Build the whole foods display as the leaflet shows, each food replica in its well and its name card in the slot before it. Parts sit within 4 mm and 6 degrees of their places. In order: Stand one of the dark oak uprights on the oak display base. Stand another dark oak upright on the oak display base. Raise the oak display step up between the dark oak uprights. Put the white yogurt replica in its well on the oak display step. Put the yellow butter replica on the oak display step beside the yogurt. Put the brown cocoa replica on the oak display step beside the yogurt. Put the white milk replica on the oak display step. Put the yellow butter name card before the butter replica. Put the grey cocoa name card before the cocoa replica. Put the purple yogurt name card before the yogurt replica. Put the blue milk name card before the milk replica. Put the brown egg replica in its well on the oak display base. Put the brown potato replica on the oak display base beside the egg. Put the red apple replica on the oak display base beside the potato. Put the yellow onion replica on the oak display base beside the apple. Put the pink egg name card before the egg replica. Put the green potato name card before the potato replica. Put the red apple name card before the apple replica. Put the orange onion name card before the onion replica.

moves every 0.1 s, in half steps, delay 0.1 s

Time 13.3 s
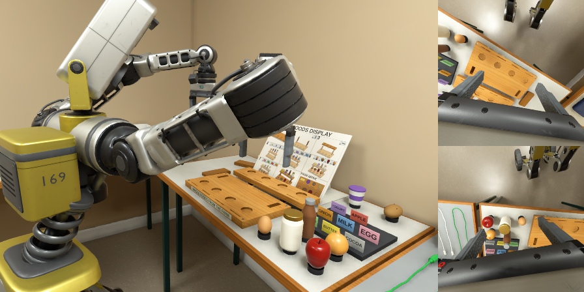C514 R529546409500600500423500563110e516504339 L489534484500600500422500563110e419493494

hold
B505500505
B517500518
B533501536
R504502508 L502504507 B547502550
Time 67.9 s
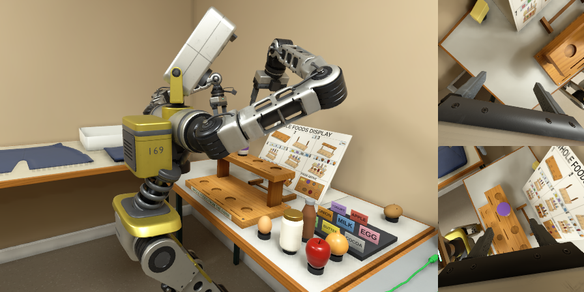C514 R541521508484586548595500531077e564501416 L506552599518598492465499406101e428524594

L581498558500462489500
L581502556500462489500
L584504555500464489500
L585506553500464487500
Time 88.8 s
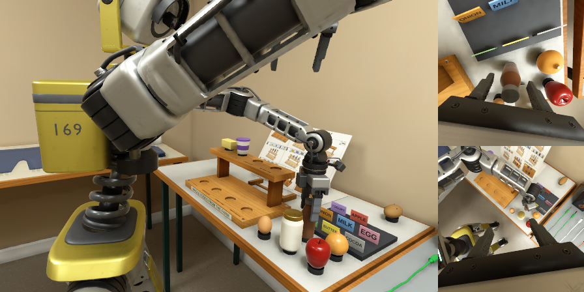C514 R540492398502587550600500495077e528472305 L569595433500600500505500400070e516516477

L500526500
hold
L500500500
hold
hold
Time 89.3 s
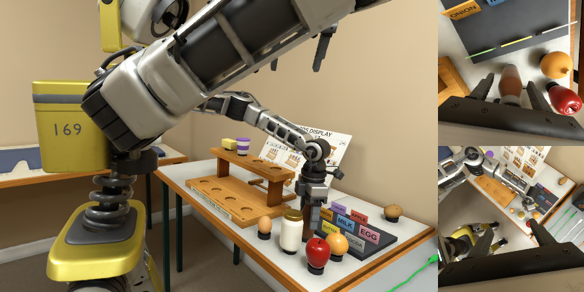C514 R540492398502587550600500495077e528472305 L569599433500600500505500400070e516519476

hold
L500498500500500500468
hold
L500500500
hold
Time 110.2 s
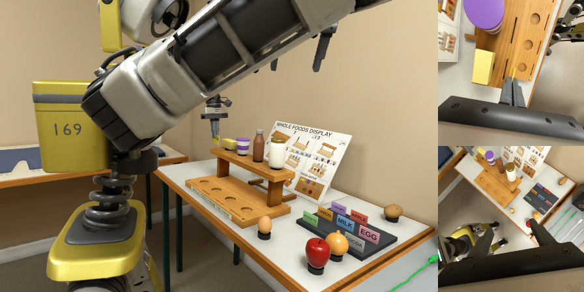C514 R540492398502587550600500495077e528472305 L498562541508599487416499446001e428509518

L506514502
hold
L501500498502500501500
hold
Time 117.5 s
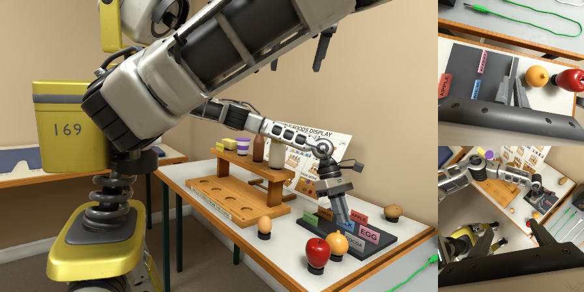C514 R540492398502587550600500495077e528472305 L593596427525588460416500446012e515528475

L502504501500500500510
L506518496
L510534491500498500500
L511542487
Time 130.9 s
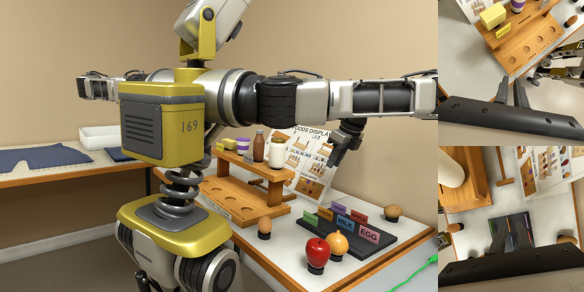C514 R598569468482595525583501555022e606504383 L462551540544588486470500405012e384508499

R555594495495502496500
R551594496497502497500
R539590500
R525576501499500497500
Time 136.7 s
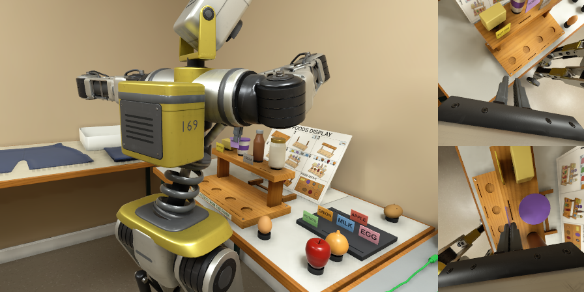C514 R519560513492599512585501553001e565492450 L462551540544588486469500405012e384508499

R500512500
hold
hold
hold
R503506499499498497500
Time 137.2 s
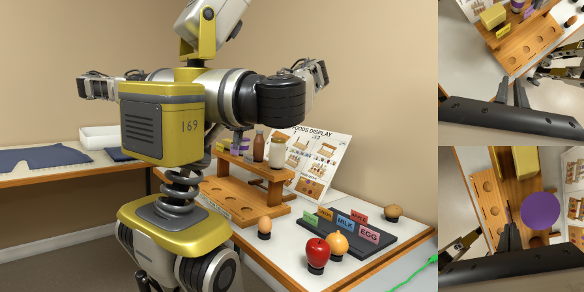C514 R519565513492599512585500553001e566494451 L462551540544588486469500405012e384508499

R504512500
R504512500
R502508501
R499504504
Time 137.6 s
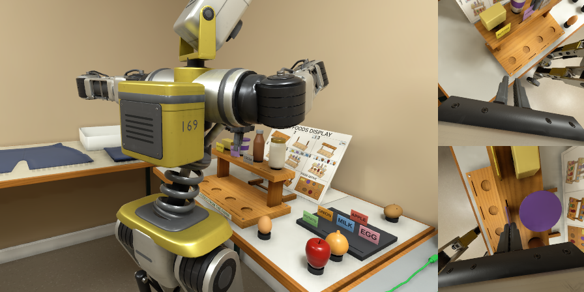C514 R519567513493599511584500554001e565495451 L462551540544588486469500405012e384508499

R495502509
R493500512
R494500511
R496500509
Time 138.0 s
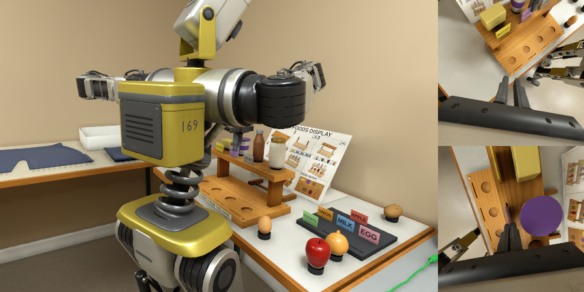C514 R518567515493599511584500554001e564496452 L462551540544588486469500405012e384508499

R497500507
R498502506
hold
R499502502
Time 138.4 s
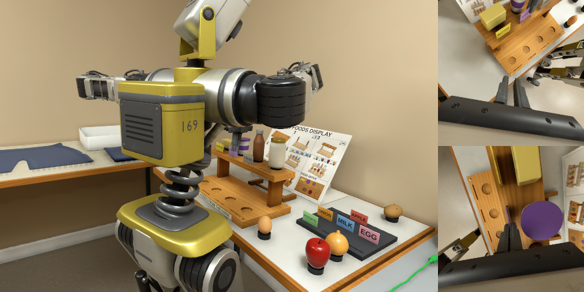C514 R518567516493599511584500554001e562497453 L462551540544588486469500405012e384508499

hold
hold
hold
R499502502
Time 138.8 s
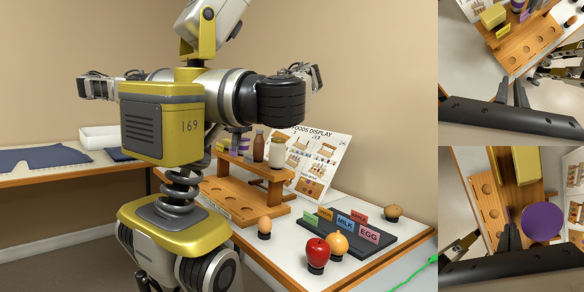C514 R518568516493599511584500554001e562497453 L462551540544588486469500405012e384508499

R498506506502500501500
R499510504509500504500
R503510499514500507500
R504510495514500509500
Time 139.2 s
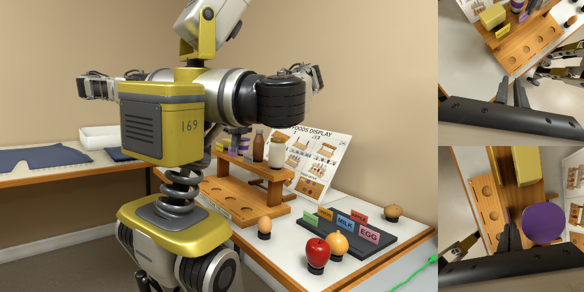C514 R517569517491598515584499554001e563497453 L462551540545588486469500405012e384508499

R504508495510500508500
R503506499507500505500
hold
hold
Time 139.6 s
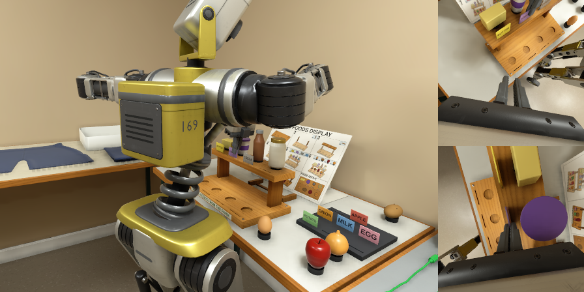C514 R518570516486597522584500554001e568498450 L462551540545588486469500405012e384508499

R500502500499500497511
hold
R500500500
hold
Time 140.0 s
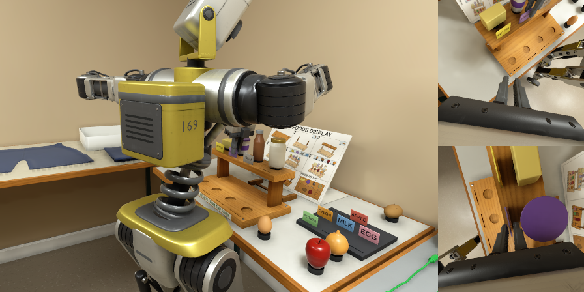C514 R518570516487597522584499554012e568498450 L462551540544588486469500405012e384508499

hold
hold
R502476494
R507454488e512466485
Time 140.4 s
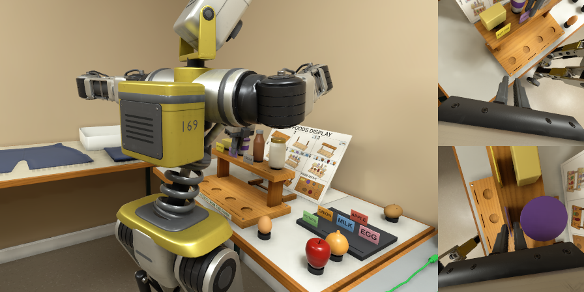C514 R518570516487597521584499554012e568498450 L462551540544588486469500405012e384508499

R511444481
R514448469
R521454444501500503500
R528462419
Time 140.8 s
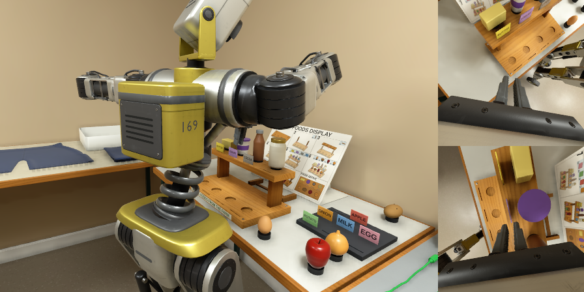C514 R520559511487597522584499554012e572490446 L462551540545588486469500405012e384508499

R533468406503500503500
R533472399503500503500
R534474397503500503500
R534476397504500501500e554478407
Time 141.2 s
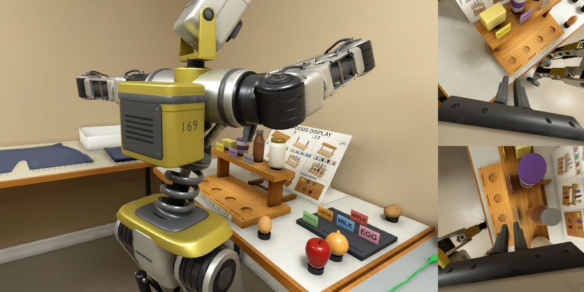C514 R527552491485596525584500554012e585483431 L462551540545588486469500405012e384508499

R538478399504500501500e548482400
R540482398503498503500e548496390
R548488400503498503500e545510380
R557498406503500503500e538522371
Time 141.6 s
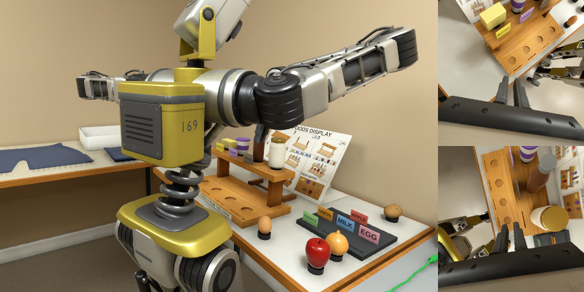C514 R536547469483594528584499554012e596480410 L462551540545588486469500405012e384508499

R566510414503500503500
R574520423503500503500
R582532435503500503500
R587542445
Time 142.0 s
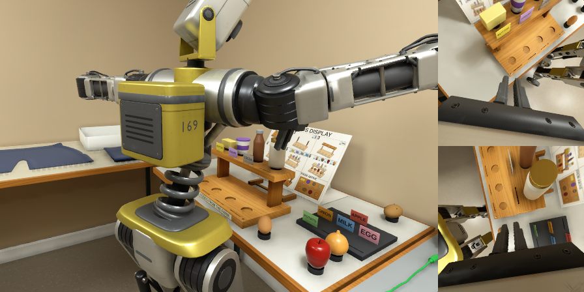C514 R550550452480593531584499554012e603488381 L462551540545588486469500405012e384508499

R590552459504500501500
R592556472504500501500
R589560478503500503500
R590562482504500501500
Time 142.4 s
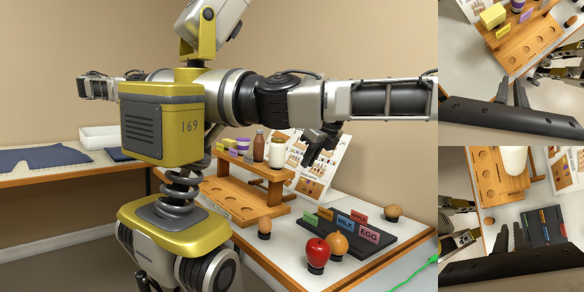C514 R569561444478592534584500554012e600502358 L462551540545588486469500405012e384508499

R591562485504500501500
R591562485504500501500
R588564486506500502500
R587568485506500502500
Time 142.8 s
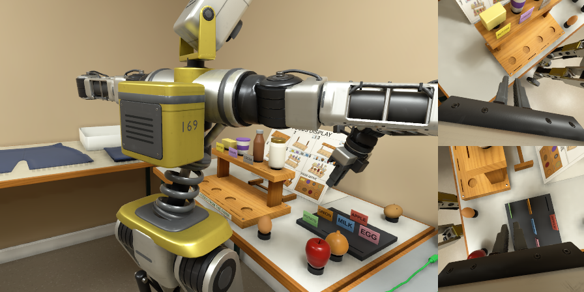C514 R588574441476590536584500554012e597507351 L462551540545588486470500405012e384508499

R583570488504500501500
R578572491
R559574496502500501500
R540568502
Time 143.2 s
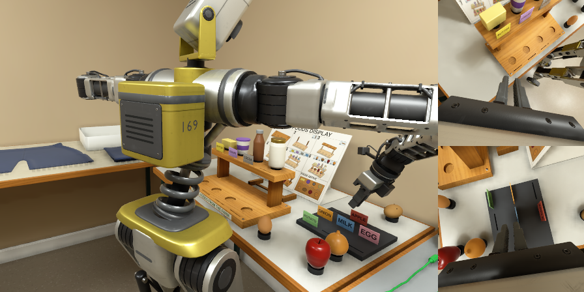C514 R605589438475589539584500554012e599509354 L462551540544588486469500405012e384508499

R520542503501500498500
hold
R500500500
hold
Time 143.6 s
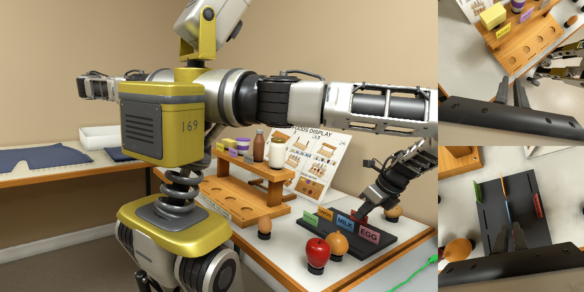C514 R609597439475589539584500554012e601511359 L462551540544588486469500405012e384508499

R499502502500500500510
R493518506
R487534512502500501500
R485542518
R489538517
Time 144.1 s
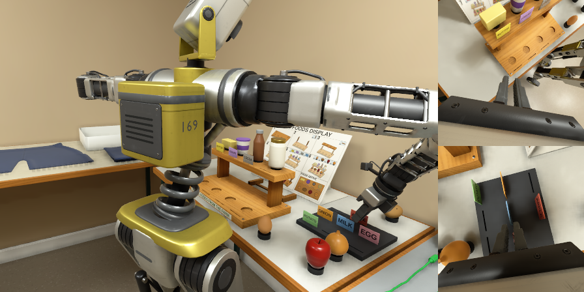C514 R607600440475588539584500554012e602512361 L462551540544588486469500405012e384508499

R494524511
R499508504
hold
hold
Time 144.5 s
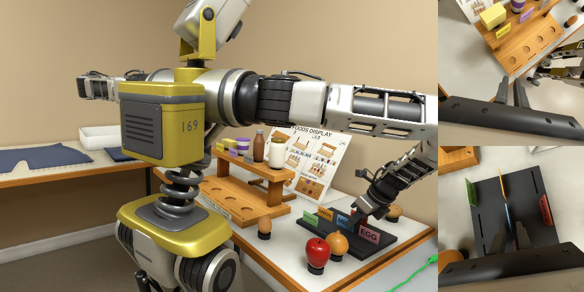C514 R606606442475588540584499554022e603514365 L462551540544588486469500405012e384508499

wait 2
R500500500499500502478
hold
R500500500500500500500
hold
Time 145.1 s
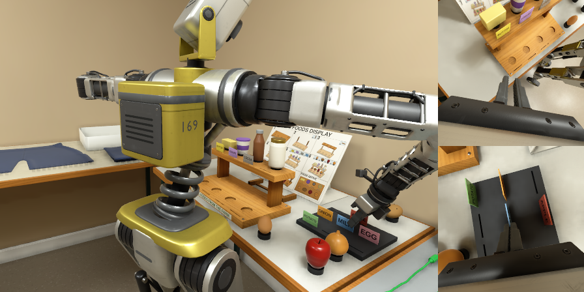C514 R606606442474588540584500554001e603514365 L462551540544588486469500405012e384508499

hold
hold
R500478500e499484491
R498452499
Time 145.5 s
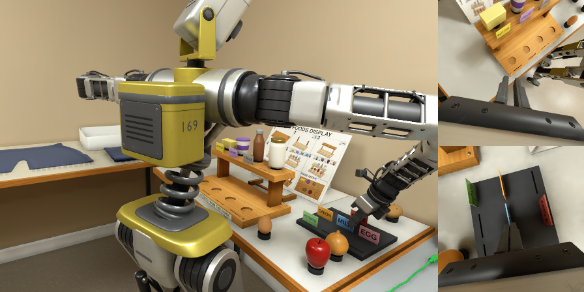C514 R606605442475588540584500554001e603514365 L462551540544588486469500405012e384508499

R487436500
R473432498
R454426498498500499500
R439422498496500499500
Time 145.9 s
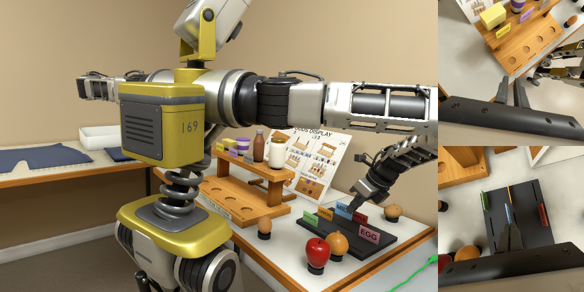C514 R602592442475588540584500554001e601510359 L462551540544588486469500405012e384508499

R429422497494500498500
R426424498
R423428499496500499500
R422430503496500499500
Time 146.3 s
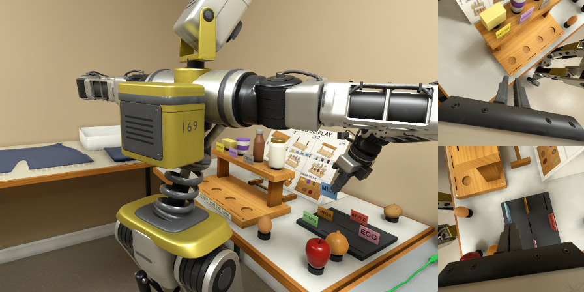C514 R587575442477590537584500554001e598508352 L462551540544588486469500405012e384508499

R420434513494500498500
R419440523494500498500e519470539
R417450539496500499500e528456568
R418462553496500499500e531450595
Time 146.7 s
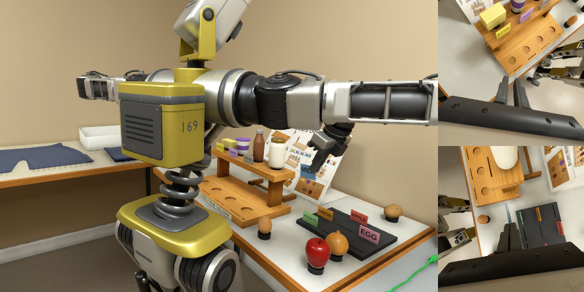C514 R570561445479592534584499554001e599505355 L462551540544588486469500405012e384508499

R424478566496500499500
R429490576496500499500
R436504581496500499500
R442516576
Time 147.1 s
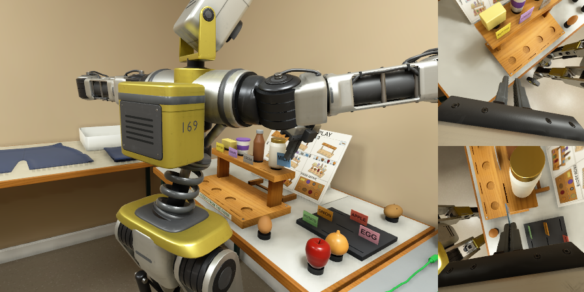C514 R554557459481593531584499554001e604495379 L462551540544589486470500405012e384508499

R455530558
R471538536500500500500
R490528515
hold
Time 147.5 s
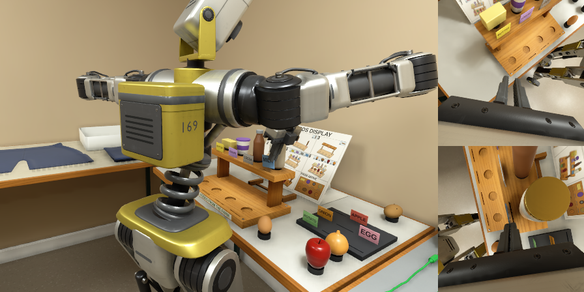C514 R546564470481593530584500554001e603494400 L462551540544588486469500405012e384508499

R502500501
R500500500
hold
R504506501
R508510501499502502500
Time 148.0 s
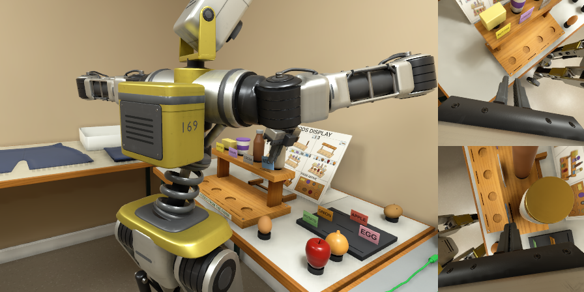C514 R546564470481593530584500554001e603494401 L462551540544588486469500405012e384508499

R506512502
R501510503500500500500
R496506505e499494508
R495502507
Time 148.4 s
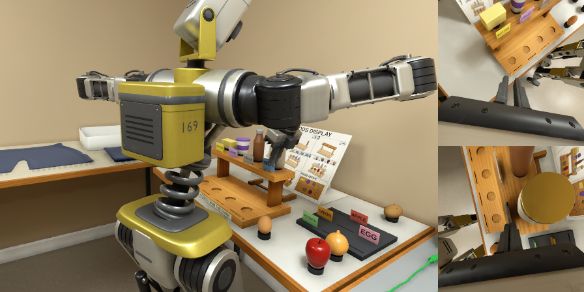C514 R547566471480593530584500553001e603496401 L462551540544588486469500405012e384508499

R496498511
R496500511
R496500509
R497500507
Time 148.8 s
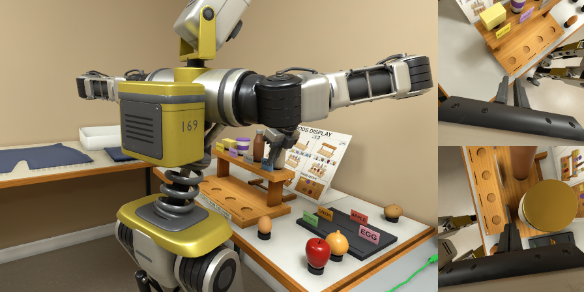C514 R546567472481593530584500554001e602495404 L462551540544588486469500405012e384508499

R498500506
R499502504
hold
hold
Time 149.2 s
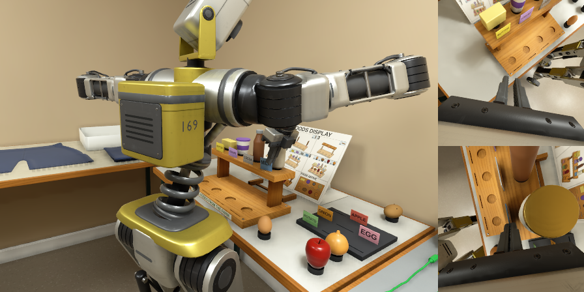C514 R545567473480593530584500554001e602495405 L462551540544588486469500405012e384508499

hold
R499504504
R498506506502500501500
R499510502507500505500
R503510497514500507500
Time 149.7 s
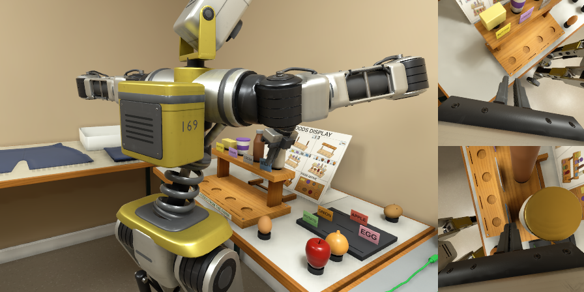C514 R545567474480593531584500554001e602495406 L462551540544588486469500405012e384508499

R504510495514500507500
R504508495512500507500
hold
hold
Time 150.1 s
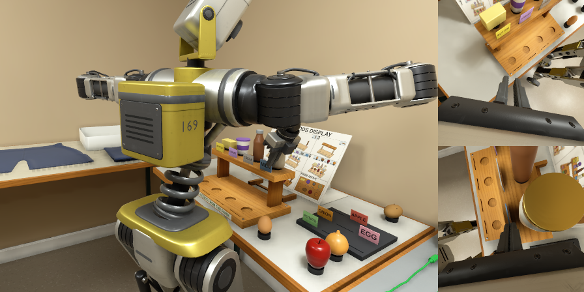C514 R545569473475589539584500554001e604499400 L462551540545588486469500405012e384508499

R500502500
hold
R500502500500500500511
hold
hold
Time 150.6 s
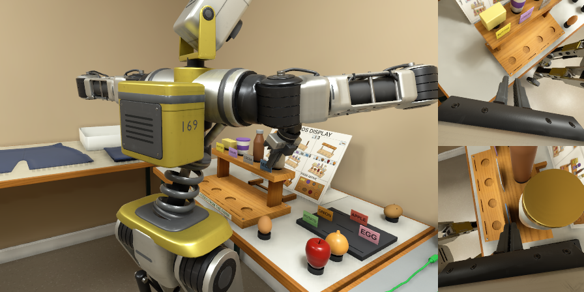C514 R545570473475588540584500554012e604500399 L462551540544588486469500405012e384508499

hold
hold
hold
R505478491 L532508484500500500540
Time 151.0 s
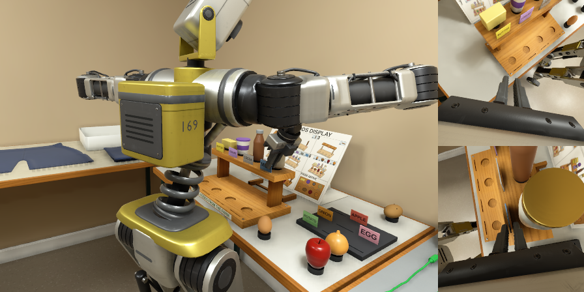C514 R545570473475588540584500554012e604500399 L462551540544588486469500405012e384508499

R511458483 L563518468501502503540
R515446478 L575526443500502504540
R513442482 L570528426502504505524
R509426488e495464468 L564530415502504505500
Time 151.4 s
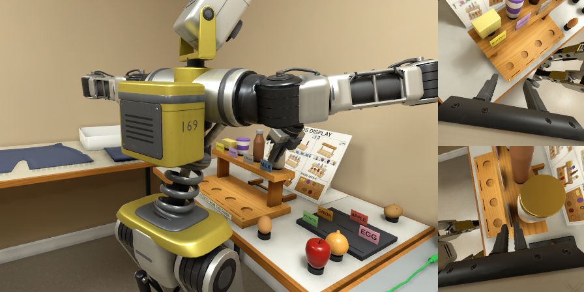C514 R547563470475588540584500554012e605497393 L472554533543589486469500405054e387508503

R504410495e492456476 L561530412502504505500
R502398501 L557532410500504504500
R499394504 L555532410500504504500
R495394507 L555530410502504505500
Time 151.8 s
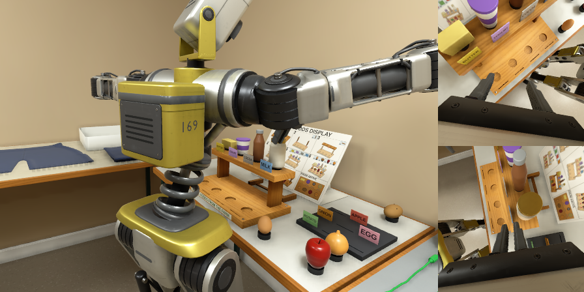C514 R549544469475588540584500554012e603489387 L485561515539591486466500406069e393509509

R493398512 L558530408502504505500e574508553
R488422526 L558530408502504505500e590510555
R484450537 L557530410502504505500e604512554
R488478527 L555532410502504505500e619520547
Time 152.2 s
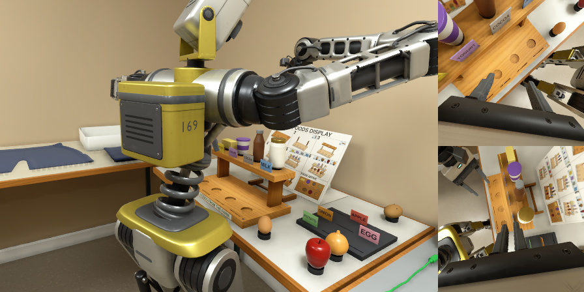C514 R547524471475588540584500554012e601481389 L498567496534593487463501407069e409511520

R496494511 L555532410502504505500e633524537
L556530408500504504500
L557530410502504507500
L557530410502504507500
